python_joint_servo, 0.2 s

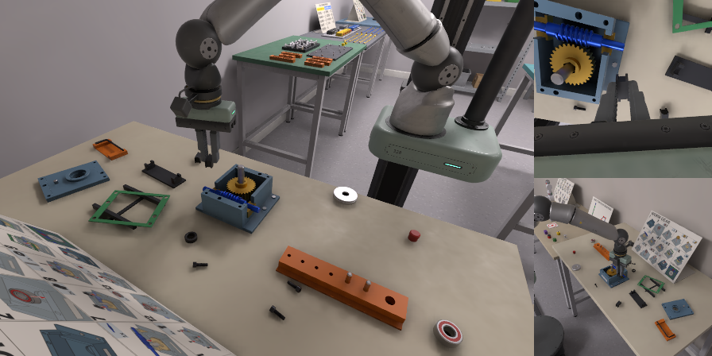R joints 57 47 28 80 -24 59 -42, 510 -387 99, 0 0 -100, 31 -95 0, 14. Torso joints 510. Base. Camera 918 -42 421, -73 -36 -59, -47 88 4
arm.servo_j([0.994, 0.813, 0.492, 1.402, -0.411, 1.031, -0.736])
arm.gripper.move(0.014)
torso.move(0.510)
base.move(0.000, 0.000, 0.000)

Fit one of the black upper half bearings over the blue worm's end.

arm.servo_j([0.889, 0.816, 0.432, 1.359, -0.361, 1.042, -0.468])
arm.gripper.move(0.000)
